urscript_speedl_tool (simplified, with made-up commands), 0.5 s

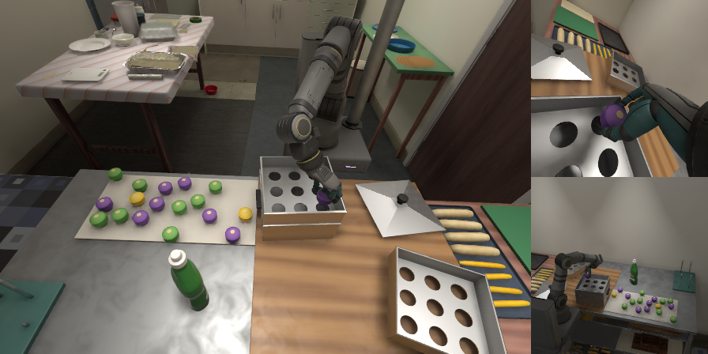R 185 507 418, 12 98 13, 72 1 -69, 26, tips 13 14 105, 13 68 105, 5 38 54. Base. Camera 1554, 3 73 68, 100 -4 0

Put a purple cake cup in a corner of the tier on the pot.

speedl(in_tool([-0.003, 0.003, 0.018, -0.01, -0.01, -0.01]), a=5)
rq_move(221)
set_thumb([0.000, 0.000, 0.000])
set_index([0.000, 0.000, 0.000])
set_middle([0.000, 0.000, 0.000])
set_base([0.000, 0.000, 0.000])
